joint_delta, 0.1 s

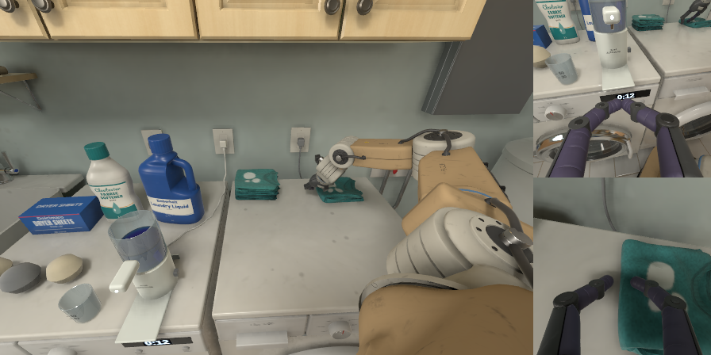R joints 108 86 -122 87 -46 -32 -146, 393 -727 25, 40 -54 -74, -69 -71 15, 22, tips 0 -20 146, 0 19 146. L joints 7 26 -28 138 -46 -43 142, 338 31 61, 54 -73 -41, -81 -59 0, 0, tips 0 7 145, 0 -7 146. Torso joints 458. Base. Head -49 32. Camera 82 -70 500, 56 -64 -52, -75 -66 0

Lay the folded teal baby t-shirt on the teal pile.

R492498496500511500502501t500501500i500499500 Lt500497499i500504498
